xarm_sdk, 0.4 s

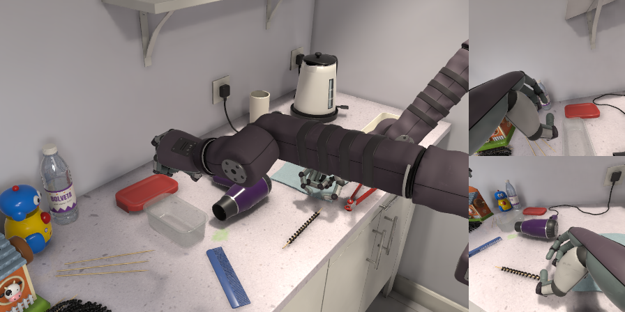R 524 270 50, -3 70 -72, 100 4 0, 10, tips 16 23 121, 16 61 123, 7 35 80, -9 32 70, -23 31 63. L 680 585 227, 54 -25 -80, -83 -30 -47, 10, tips 16 -23 121, 16 -61 123, 7 -35 80, -9 -32 70, -22 -32 62. Camera 109 1072 689, 56 -66 -51, -76 -65 0
right.set_servo_cartesian([524.4, 269.6, 49.9, 180.0, -44.1, 92.4])
right.set_gripper_position(78)
right.move_thumb(15.5, 22.5, 121.5)
right.move_index(15.8, 61.2, 122.9)
right.move_middle(6.7, 34.8, 80.0)
right.move_ring(-9.0, 32.4, 70.3)
right.move_little(-22.6, 31.2, 62.6)
left.set_servo_cartesian([679.8, 584.9, 227.4, -149.6, -21.8, -82.4])
left.set_gripper_position(77)
left.move_thumb(15.9, -22.9, 121.5)
left.move_index(15.9, -61.4, 122.5)
left.move_middle(6.7, -34.9, 79.7)
left.move_ring(-8.9, -32.4, 70.3)
left.move_little(-22.1, -31.9, 62.4)

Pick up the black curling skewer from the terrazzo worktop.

right.set_servo_cartesian([521.7, 266.6, 41.5, 179.9, -35.6, 92.6])
right.set_gripper_position(40)
right.move_thumb(16.0, 26.0, 121.0)
right.move_index(16.3, 57.7, 121.9)
right.move_middle(6.6, 34.8, 80.1)
right.move_ring(-8.9, 32.4, 70.4)
right.move_little(-22.6, 32.2, 62.1)
left.set_servo_cartesian([679.6, 584.7, 227.7, -149.7, -21.8, -82.4])
left.set_gripper_position(75)
left.move_thumb(15.8, -22.4, 122.1)
left.move_index(15.5, -61.1, 122.7)
left.move_middle(6.7, -35.0, 79.9)
left.move_ring(-8.9, -32.4, 70.4)
left.move_little(-22.8, -31.4, 62.7)
